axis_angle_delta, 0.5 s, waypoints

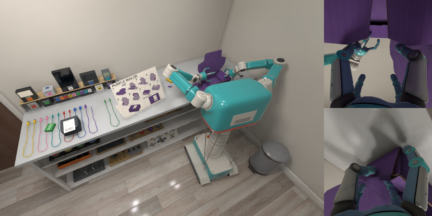R 450 -252 60, 54 8 -83, -16 99 0, 25, tips 0 -13 117, 73 0 121, 0 25 122, -54 0 118. L 452 -49 124, 20 -97 -11, 66 22 -72, 98, tips 0 56 123, 56 0 123, 0 -56 124, -55 0 123. Base. Camera -615 736 973, 66 -19 -73, -28 -96 0

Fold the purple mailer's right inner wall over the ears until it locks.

right position: 0.0 0.0 -0.1; rotation: -0.97 0.10 -0.21 0.1; gripper: 2.2; thumb: 0.0 0.1 0.0; index: 0.0 0.0 0.0; middle: 0.0 -0.1 0.0; ring: 0.0 0.0 0.0
left position: 0.0 0.0 -0.8; gripper: 9.9; thumb: 0.0 0.1 0.0; index: 0.0 0.0 0.0; middle: 0.0 0.0 0.0; ring: 0.0 0.0 0.0
base: 0.0 0.0 0.0
